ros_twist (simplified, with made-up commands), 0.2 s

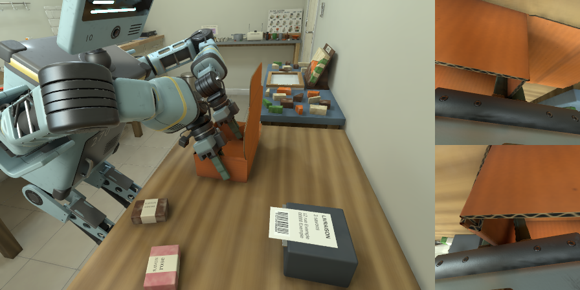R 548 -109 27, 49 -19 -85, 5 98 -19, 21. L 552 119 29, 51 -3 -86, 6 100 0, 3. Base. Camera 660 -635 438, -21 83 -51, 97 22 -5

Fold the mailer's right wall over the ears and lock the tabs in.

right_twist: {linear: {x: 0.000, y: 0.000, z: 0.000}, angular: {x: 0.00, y: 0.00, z: 0.00}}
right_gripper: {position: 0.020}
left_twist: {linear: {x: 0.009, y: -0.001, z: -0.007}, angular: {x: 0.00, y: 0.00, z: 0.00}}
left_gripper: {position: 0.006}
cmd_vel: {linear: {x: 0.000, y: 0.000}, angular: {z: 0.00}}
